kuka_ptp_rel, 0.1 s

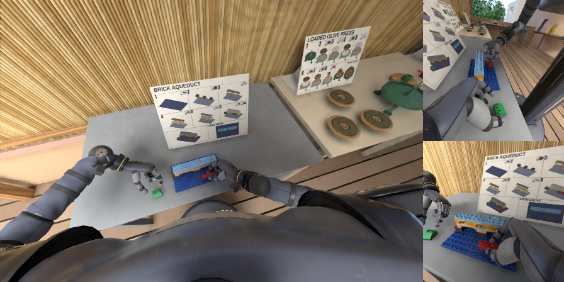R joints -5 47 -55 127 -10 -28 84, 299 -28 778, -1 66 -75, 98 17 14, 3, tips 16 34 124, 16 59 126, 7 45 63, -10 43 55, -22 42 50. L joints 4 52 -27 102 103 -83 -39, 275 212 788, -66 -22 -72, -31 95 0, 30, tips 15 -16 124, 15 -78 126, 6 -44 74, -10 -40 66, -22 -39 59. Torso joints 692. Base. Head -8 60. Camera 116 -9 1386, 50 -7 -87, -14 -99 0

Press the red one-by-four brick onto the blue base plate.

R: PTP_REL {A1 -0.96, A2 -0.31, A3 0.57, A4 -0.17, A5 -0.88, A6 0.07, A7 0.33}
R: GRIP(0.0)
L: GRIP(29.8)
